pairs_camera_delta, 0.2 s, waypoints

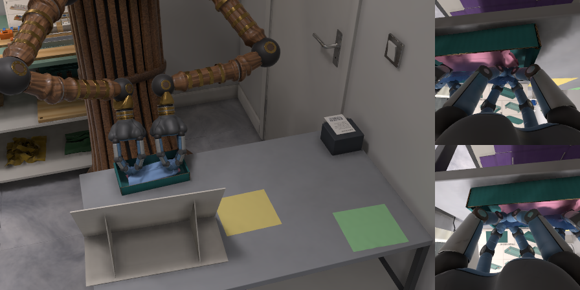R -298 89 1900, 11 99 7, 80 -5 -60, 7, tips 0 -13 176, 11 -1 175, -1 13 176, -13 0 174. L -158 73 1919, 11 99 7, 59 -12 80, 6, tips 0 12 177, 11 1 178, -1 -13 178, -11 -1 177. Base. Camera 1296, -1 -78 -62

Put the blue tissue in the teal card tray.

R: position x=+2 y=-1 z=+1 grip=-7 thumb thumb_x=+0 thumb_y=+2 thumb_z=-1 index index_x=-4 index_y=+2 index_z=-2 middle middle_x=+1 middle_y=-6 middle_z=-3 ring ring_x=+3 ring_y=+0 ring_z=-2 | L: position x=+1 y=-1 z=+1 grip=-6 thumb thumb_x=+0 thumb_y=-6 thumb_z=-3 index index_x=-10 index_y=-1 index_z=-5 middle middle_x=+1 middle_y=+9 middle_z=-6 ring ring_x=+8 ring_y=+1 ring_z=-5 | base forward=+0 left=+0 turn_left=+0.0
